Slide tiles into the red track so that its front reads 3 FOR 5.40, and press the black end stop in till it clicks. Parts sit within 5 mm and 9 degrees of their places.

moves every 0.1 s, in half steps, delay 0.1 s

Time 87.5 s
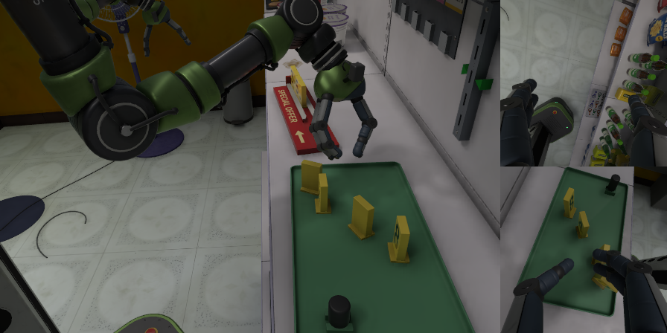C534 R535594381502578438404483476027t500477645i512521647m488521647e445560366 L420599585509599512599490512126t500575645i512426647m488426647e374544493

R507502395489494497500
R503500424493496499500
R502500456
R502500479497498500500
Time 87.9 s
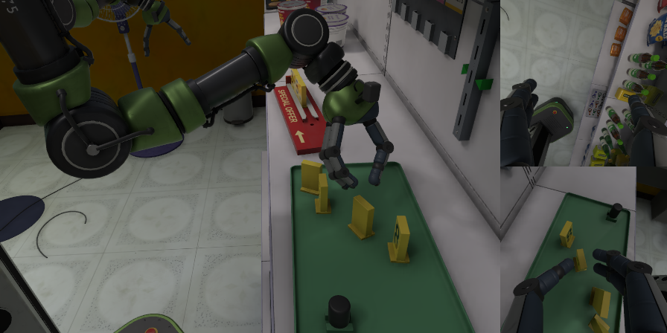C534 R536594368504575434405483474027t500477645i512521647m488521647e440560362 L420599585509599512599490512126t500575645i512426647m488426647e374544493

hold
hold
hold
hold
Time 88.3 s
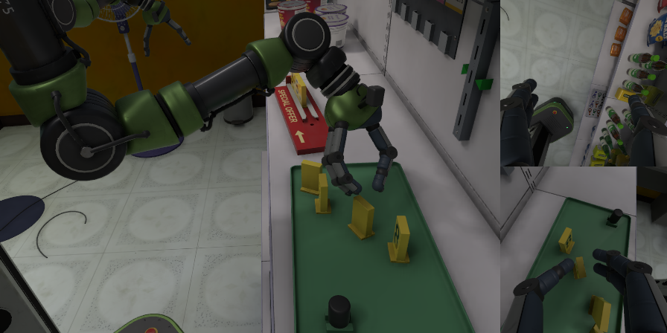C534 R537594366505575434405483474027t500477645i512521647m488521647e440560362 L420599585509599512599490512126t500575645i512426647m488426647e374544493

hold
R499500499
R500500500
hold
R500500500
R499500499
hold
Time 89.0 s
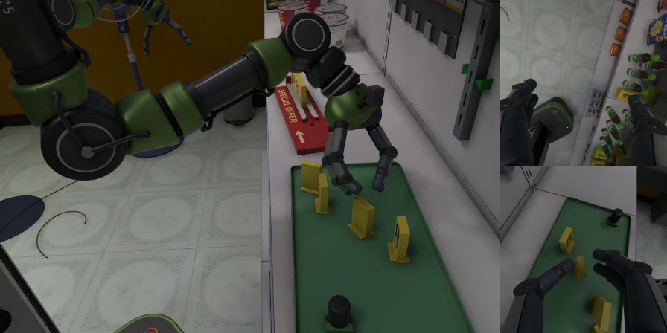C534 R537594366505575434405483474027t500477645i512521647m488521647e440560362 L420599585509599512599490512126t500575645i512426647m488426647e374544493

hold
R497514497
R499532499
R499548499
R500556497t500504500i500496500m500495500
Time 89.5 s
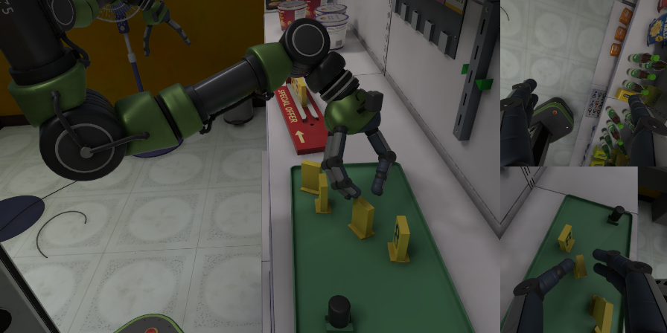C534 R537598367505575433405483474027t500477645i512521647m488521647e439560362 L420599585509599512599490512126t500575645i512426647m488426647e374544493

R500552497t500505500i500495500
R499542496t500505500i500495500m500495500
R497526497t500505500i500495500m500494500
Rt500505500i500495500m500495500
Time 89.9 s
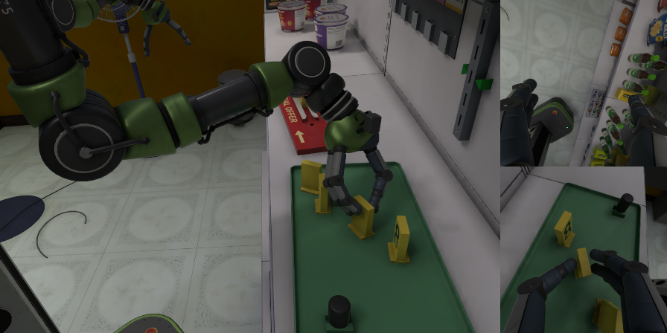C534 R537606366505574433405482474016t500483645i512516647m488516647e439560361 L420599585509599512599490512126t500575645i512426647m488426647e374544493

R499504499t500505500i500495500m500494500
Rt500505500i500495500m500494500
Rt500501500i500499500m500499500
Rt500512494i500491496m500490495
Rt500523487i500482491m500481490
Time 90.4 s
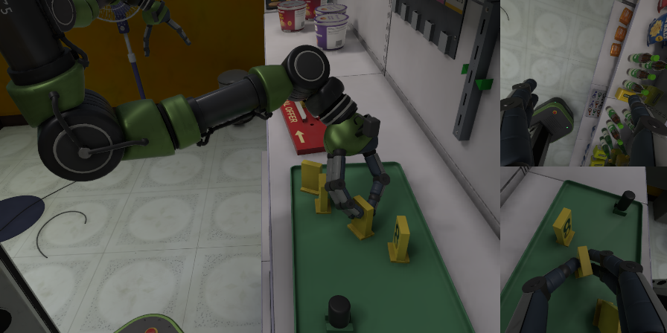C534 R536606367505575434405483474010t500486646i512513647m488512648e439560361 L420599585509599512599490512126t500575645i512426647m488426647e374544493

Rt500530481i500475487m500475486
Ri500476488
Rt500528483
hold
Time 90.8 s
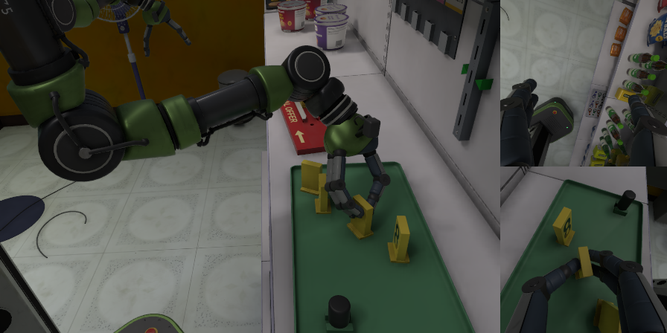C534 R537607366505575434405483474006t500488644i512512646m488511646e439560361 L420599585509599512599490512126t500575645i512426647m488426647e374544493

hold
R499480499500498494500
R499460499500494489500
R496448501500486477500
R493448507497478469500
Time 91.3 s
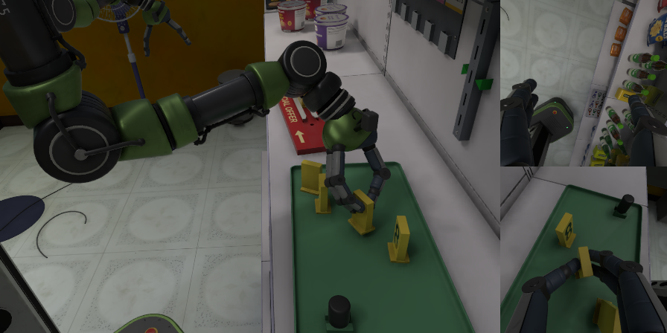C534 R537602367511574434405488471006t500488644i512512646m488511646e436561360 L420599585509599512599490512126t500575645i512426647m488426647e374544493

R491454517496470465500
R491460525493466465500
R490470532493462467500
R491480537493460470500
